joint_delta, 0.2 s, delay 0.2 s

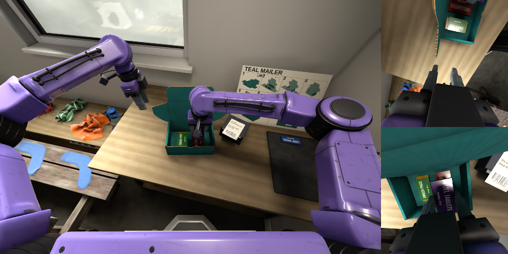R joints 100 25 77 98 -64 -92 101, 510 -38 127, 17 0 -99, 0 -100 0, 49. L joints 109 42 80 84 -35 -110 -13, 560 196 239, -1 -13 -99, -100 0 1, 33. Torso joints 727. Base. Head 0 52. Camera 126 0 636, 61 0 -79, 0 -100 0

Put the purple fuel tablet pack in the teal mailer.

R417482470461395572474493 L500501500501500500500500 B500500500
